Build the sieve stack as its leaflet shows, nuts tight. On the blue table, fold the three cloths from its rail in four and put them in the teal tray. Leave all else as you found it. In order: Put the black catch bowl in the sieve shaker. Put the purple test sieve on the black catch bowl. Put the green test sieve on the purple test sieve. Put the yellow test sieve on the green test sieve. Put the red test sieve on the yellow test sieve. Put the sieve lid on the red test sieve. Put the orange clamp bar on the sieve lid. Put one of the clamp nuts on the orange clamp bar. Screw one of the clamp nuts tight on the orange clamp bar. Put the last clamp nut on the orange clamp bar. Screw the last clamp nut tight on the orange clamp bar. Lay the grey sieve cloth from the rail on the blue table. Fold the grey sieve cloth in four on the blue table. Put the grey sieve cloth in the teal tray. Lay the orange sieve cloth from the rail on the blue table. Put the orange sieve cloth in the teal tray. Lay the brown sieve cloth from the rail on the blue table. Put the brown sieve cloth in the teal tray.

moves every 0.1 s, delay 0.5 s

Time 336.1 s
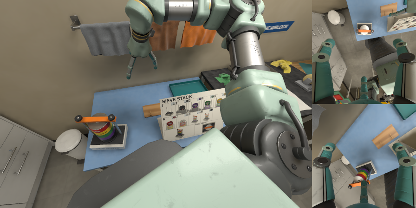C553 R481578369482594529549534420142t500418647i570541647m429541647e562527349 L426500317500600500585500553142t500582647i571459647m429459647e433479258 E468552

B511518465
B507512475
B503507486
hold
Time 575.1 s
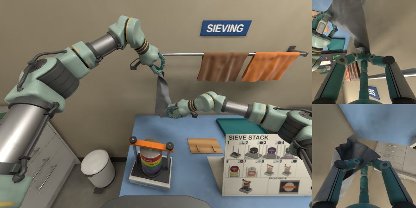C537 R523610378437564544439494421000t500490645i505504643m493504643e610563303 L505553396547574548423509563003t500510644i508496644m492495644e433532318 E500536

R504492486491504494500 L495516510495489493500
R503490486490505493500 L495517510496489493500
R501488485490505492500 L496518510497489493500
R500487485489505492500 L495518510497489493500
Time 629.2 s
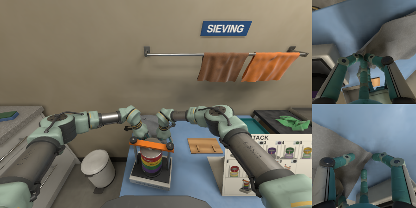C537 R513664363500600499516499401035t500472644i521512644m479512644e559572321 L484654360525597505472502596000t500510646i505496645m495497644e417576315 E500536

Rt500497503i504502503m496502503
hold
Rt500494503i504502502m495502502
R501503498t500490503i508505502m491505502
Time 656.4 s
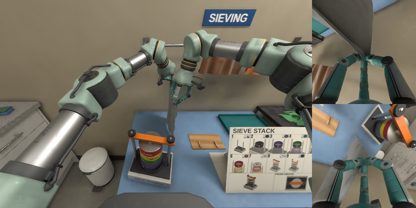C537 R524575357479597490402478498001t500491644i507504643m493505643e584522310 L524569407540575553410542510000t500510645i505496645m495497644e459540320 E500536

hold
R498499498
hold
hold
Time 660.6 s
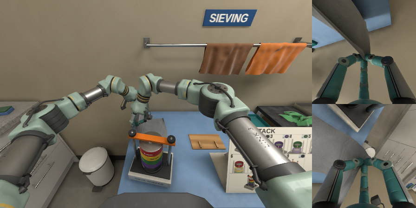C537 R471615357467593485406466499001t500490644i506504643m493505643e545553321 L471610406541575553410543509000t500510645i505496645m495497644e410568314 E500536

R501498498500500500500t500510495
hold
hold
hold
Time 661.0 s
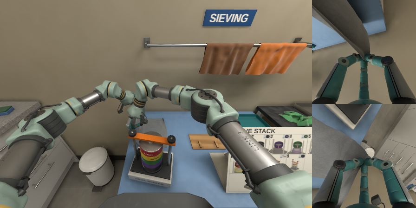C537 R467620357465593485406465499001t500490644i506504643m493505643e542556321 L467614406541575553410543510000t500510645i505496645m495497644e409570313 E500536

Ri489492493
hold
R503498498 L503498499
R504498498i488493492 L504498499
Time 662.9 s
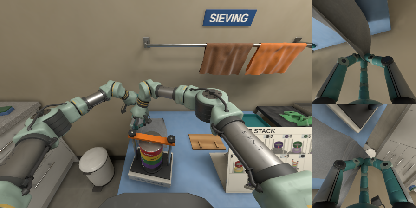C537 R474620357467593484406467499001t500490644i506504643m493505643e548555322 L474615407541575552410543509000t500510645i505496645m495497644e414570315 E500536

R523507498502500496500 L527509498499501498500
R523510498503500496500 L526511498
R521510498502500496500 L525513498499501498500
R521512498502500497500 L523513498500500498500
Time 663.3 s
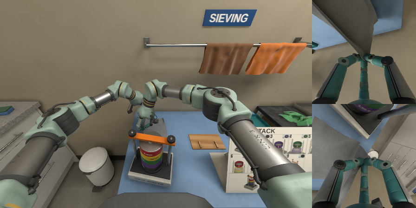C537 R483621357471594483404470500001t500490644i506504643m493505643e555554322 L484616407542575551411544509000t500510645i505496645m495497644e421571318 E500536

R519513498501500497500 L522515498500500497500
R519515498 L521516498
R517516498500500498500 L520518498500501497500
R517518498500500498500 L519519498
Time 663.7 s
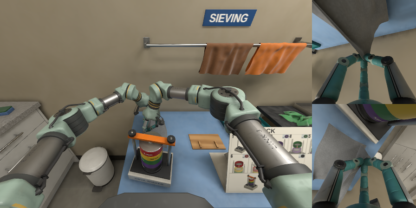C537 R491624357476596486403475498001t500490644i506504643m493505643e560554322 L493620407544575549412546510000t500510645i505496645m495497644e428574319 E500536

R516519498 L518521498501501497500
R515520498500499498500 L517521498501501497500
R514520498 L516522498500501496500
R512518498500500498500 L514520498500501496500
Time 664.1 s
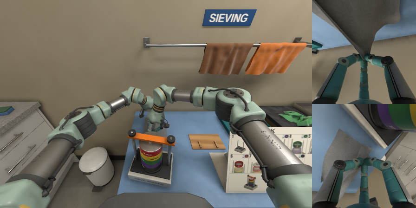C537 R497629357479597487402478498001t500490644i506504643m493505643e564556322 L501625407546574549413548510000t500510645i505496645m495497644e434578319 E500536

R510516499 L512518498
R507512499 L509513498501500498500
R505510499 L506509497501500498500
R503505498 L503505497
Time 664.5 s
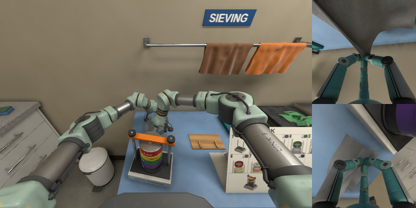C537 R502636357481597487402480498001t500490644i506504643m493505643e567559321 L507633407550572548415551511000t500510645i505496645m495497644e440583318 E500536

L501501497
L500499497500500500500
hold
hold
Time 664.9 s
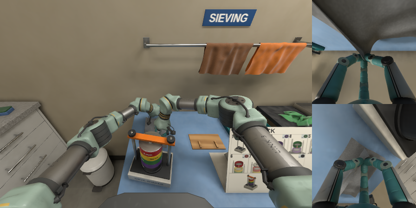C537 R506642357482597487402481498001t500490644i506504643m493505643e568563321 L511640407553570548417554512000t500510645i505496645m495497644e445587317 E500536

hold
hold
hold
R498499499 L498497496
hold
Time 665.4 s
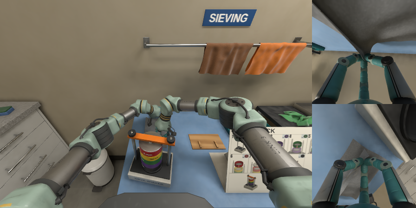C537 R506643357482597487402482498001t500490644i506504643m493505643e568563321 L512641407553570548417555512000t500510645i505496645m495497644e446588317 E500536

hold
hold
hold
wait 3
R498495498 L497493498500500501500
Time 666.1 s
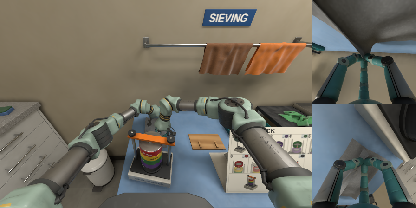C537 R506643357482597487402482498001t500490644i506504643m493505643e568563321 L511641407553570548417555512000t500510645i505496645m495497644e445588317 E500536

R495490498 L494489498
R492485498500500501500 L490482499500500502500
R489481498500500502500 L486478499500499503500
R486478498 L481473500500499504500
R482475498500500502500 L478471499500499505500
R480475498500500503500 L475471499500499505500
R478476498500500503500i489492492 L474473499500499505500
R477479498499500504500 L473476499500499504500
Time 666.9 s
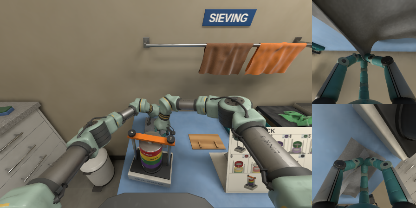C537 R504640357481597487402481498001t500490644i506504643m493505643e567561321 L509637407552571548416554512000t500510645i505496645m495497644e442585318 E500536

R475480498498500504500m512491492 L472477499500499503500
R474483498497500504500 L470479499501499503500
R473484498497500504500 L469481499
R473487499496500504500t500511494 L469485498501499502500
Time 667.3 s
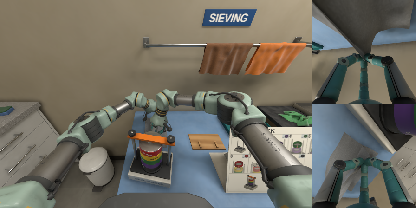C537 R498633357479597487402478498000t500490644i506504643m494505643e564557322 L501628407547573549413549511000t500510645i505496645m495497644e434578319 E500536

R474490498496500504500 L470489498501499502500
R474495498497500504500 L472493498
R475498498 L472497498
R475500498499500503500 L473499498501500501500
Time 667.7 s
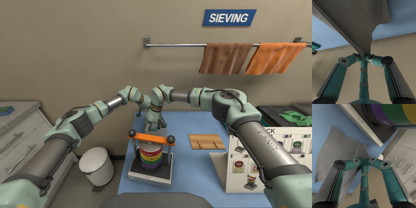C537 R489626357474595484403474499000t500490644i506504643m494505643e557556322 L491621408544575550411545510000t500510645i505496645m495497644e426574318 E500536

R476501498500500503500 L475500498
R481501498499500504500 L480499498501500501500
R487501498 L485499499501499501500
R497499498 L496499499
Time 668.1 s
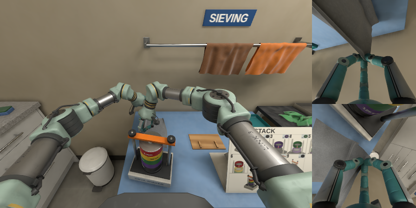C537 R480623357470593480405469500000t500490644i506504643m494505643e549557322 L481618408542575551410543509000t500510645i505496645m495497644e419572317 E500536

R505497498501500499500 L505498499500500500500
R513496498501500498500 L514497498
R519495498501500497500 L519495498499501499500
R523496498501500497500 L524495498
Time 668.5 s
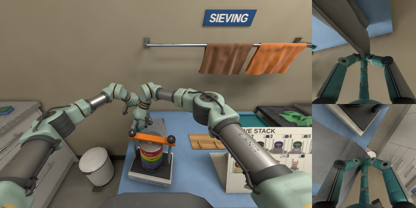C537 R472624357467592479406466500000t500490644i506504643m494505643e543559321 L472618408541575552410543510000t500510645i505496645m495497644e414573315 E500536

R525496498501500497500 L527496499499500499500
R527498498502500496500 L529499499499500499500
R529501498503500495500 L532502498499501498500
R530504497504500494500 L534505498499501498500
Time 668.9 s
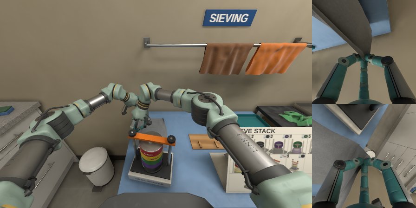C537 R473624357468592480406467500000t500490644i506504643m494505643e545558322 L474618408541575552410543510000t500510645i505496645m495497644e415572315 E500536

R531507497504500494500 L536508498499501497500
R531510498503500495500 L536512498500501497500
R531513498502500496500 L535516498501501496500
R530517498501500497500 L533520498502501496500
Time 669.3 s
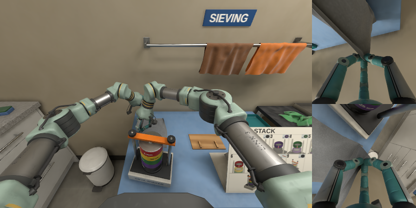C537 R481623357471594481404471500000t500490644i505504643m494505643e552555322 L482618408542575550411544509000t500510645i505496645m495497644e422572317 E500536

R527519498501499497500 L531522498502501496500
R525521498 L528523497503500495500
R522522498501500498500 L525522497503500495500
R518520498500500498500 L520521497504500495500
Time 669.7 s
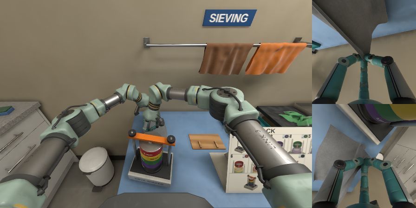C537 R492626357478596486403477499000t500490644i505504643m494505643e560554322 L494621408546574549412547510000t500510645i505496645m495497644e430576319 E500536

R513517499 L516518498503500496500
R509513499 L510514498503500496500
R506510498 L507510498502500497500
R504505498 L503505498
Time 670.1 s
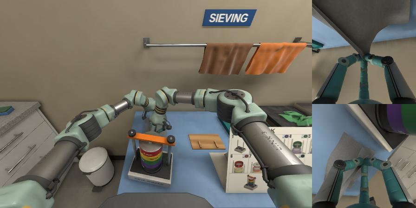C537 R501633357481597487402480498000t500490644i505504643m494505643e566558321 L505629408550570550415552512000t500510645i505496645m495497644e438583318 E500536

hold
hold
hold
hold
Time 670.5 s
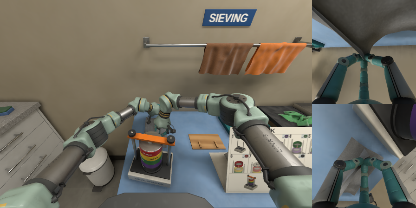C537 R506640357482597486402482498000t500490644i505504643m494505643e568561321 L511636408554566553418555514000t500510645i505496645m495497644e441588317 E500536

hold
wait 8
L500498497
hold
hold
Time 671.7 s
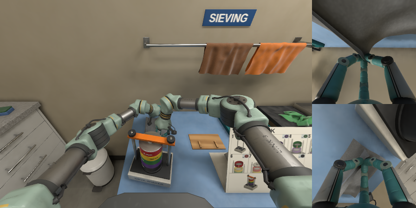C537 R507641357482597487402482498000t500490644i505504643m494505643e569561321 L511637408554565553418556514000t500510645i505496645m495497644e442589317 E500536

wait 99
R498495499 L498494498
R495491499 L495490498500500501500
R492486498500500501500 L490484498500500502500
R489482498 L487480497499500503500
R485478498500500502500 L482475497499500503500
R481475498500500503500 L479471498498500504500
R478473498500501503500 L474470498498499504500
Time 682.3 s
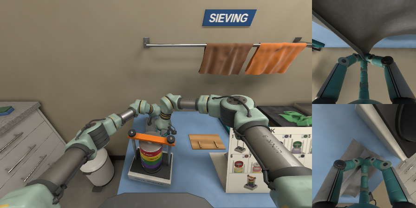C537 R506640357482597486402482498000t500490644i505504643m494505643e568561321 L511637408554565553418556514000t500510645i505496645m495497644e441588317 E500536

R476472498499501503500 L473469498498499504500
R475473498499501503500 L472471498498499504500
R474474499499500504500 L470471498498500504500
R472473499500500504500 L468471498499500504500e481476501
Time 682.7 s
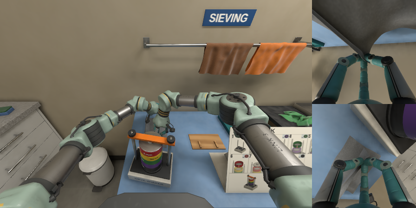C537 R502634357481597486402480498000t500490644i505504643m494505643e566557321 L506630408552567553417554514000t500510645i505496645m495497644e435583318 E500536

R471472498500500505500 L466470498500499504500
R468472498499500505500 L463469499501499504500
R466473498499500506500 L462470498501499504500
R466478498499500506500 L462475498501499504500
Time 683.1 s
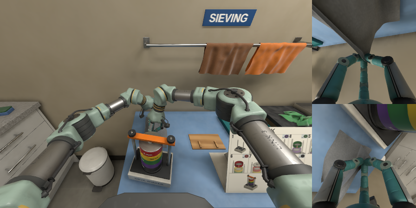C537 R494625357477596486403477499000t500490644i505504643m494505643e561553322 L497620408548571551414550511000t500510645i505496645m495497644e428576318 E500536

R467483498500501506500 L463482498501499504500
R469492498499501506500 L466491499
R469499499499500506500 L468498499
R473506499499500506500 L472505499
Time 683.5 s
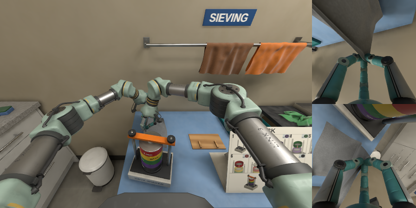C537 R483616357472595485404471499000t500490644i505504643m494505643e554550322 L484610408544573552412546511000t500510645i505496645m495497644e418567317 E500536

R477509499499500506500 L476509499
R483515498499500504500 L482515499
R487519498498500501500 L488519498
R492522498498500499500 L492522498
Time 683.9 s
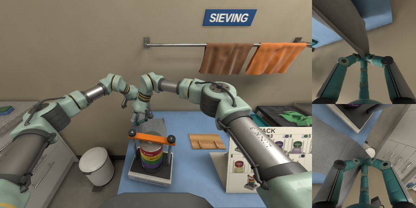C537 R471611357465592484406465500000t500490644i505504643m494505643e546551322 L472605408541574553410542510000t500510645i505496645m495497644e411565315 E500536

R495523498498500498500 L496522498
R498520498 L498520499
R500516498499499499500 L500516499
R502509498
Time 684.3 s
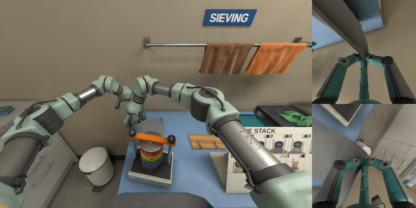C537 R463615357460590483409459500000t500490644i505504643m494505643e539556321 L463609408541575553410542510000t500510645i505496645m495497644e408568313 E500536

L502503498
R502500497
hold
hold
